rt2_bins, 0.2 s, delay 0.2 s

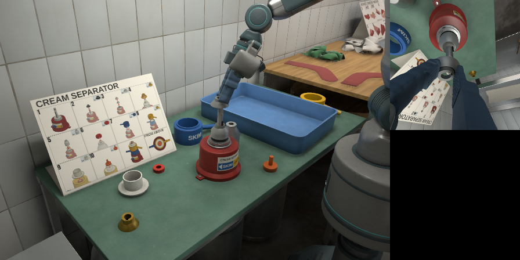R 469 309 261, 19 38 -90, -61 77 20, 28. Base. Camera 36 1102 637, 50 -73 -47, -83 -56 0

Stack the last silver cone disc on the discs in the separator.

0 128 128 127 128 128 128 202 128 128 128
